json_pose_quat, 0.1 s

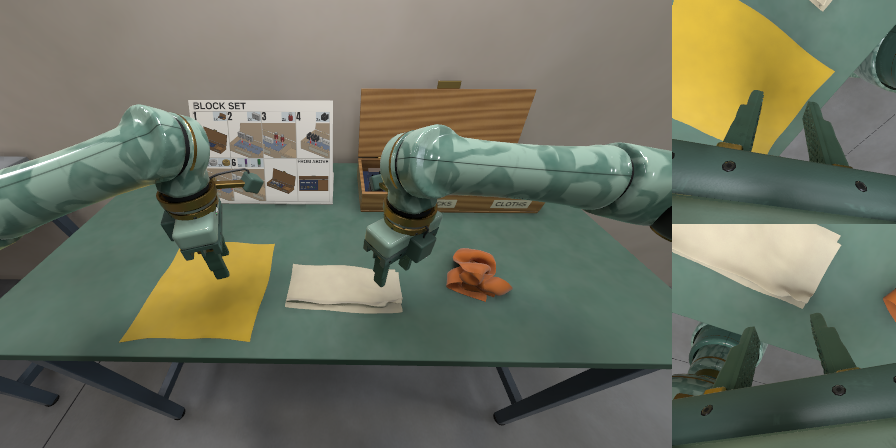R 420 -100 993, 1 -1 -100, 57 -82 1, 50. L 429 199 1008, -1 1 -100, -95 -32 0, 40. Base. Head 0 43. Camera 163 0 1343, 73 0 -68, 0 -100 0
{"right": {"position": [0.420, -0.100, 0.993], "rotation": [0.004, 0.955, 0.297, 0.004], "gripper": 0.050}, "left": {"position": [0.429, 0.199, 1.008], "rotation": [0.003, -0.812, 0.583, 0.006], "gripper": 0.040}, "base": [0.000, 0.000, 0.000], "head": [-0.002, 0.750]}

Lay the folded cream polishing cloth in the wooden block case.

{"right": {"position": [0.428, -0.083, 0.981], "rotation": [0.000, 0.972, 0.234, 0.004]}, "left": {"position": [0.429, 0.199, 1.009]}, "head": [0.000, 0.750]}
